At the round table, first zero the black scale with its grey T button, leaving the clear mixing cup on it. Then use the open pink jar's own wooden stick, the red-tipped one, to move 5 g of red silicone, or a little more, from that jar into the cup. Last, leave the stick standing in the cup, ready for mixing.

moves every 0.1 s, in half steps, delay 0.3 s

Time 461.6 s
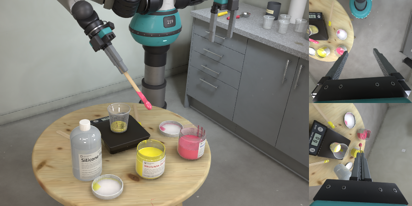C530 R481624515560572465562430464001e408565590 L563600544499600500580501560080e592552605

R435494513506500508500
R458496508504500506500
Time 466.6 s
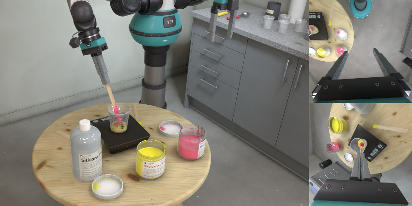C530 R467635515534592480421540546001e424541577 L563600544499600500580501560080e592552605

R500518500496500496500
R500506500
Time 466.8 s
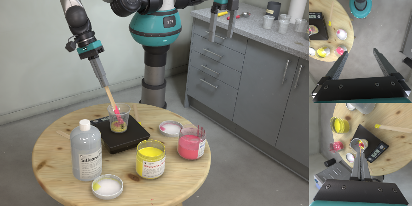C530 R466639516541588477424547545001e420545579 L563600545499600500580501560080e592552605

hold
hold
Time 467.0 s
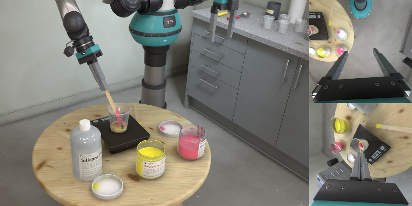C530 R466642516544586475425551543001e417549580 L563600544499600500580501560080e592552605

hold
hold
